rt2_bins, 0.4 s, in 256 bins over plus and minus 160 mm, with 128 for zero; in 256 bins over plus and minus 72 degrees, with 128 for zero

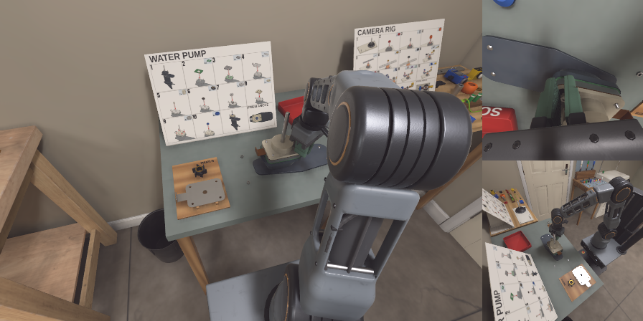R 433 -148 98, 2 3 -100, -48 88 2, 9. Base. Head -14 49. Camera 15 147 590, 64 -16 -75, -25 -97 0

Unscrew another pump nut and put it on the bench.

0 136 122 128 125 126 217 255 128 128 128 128 128
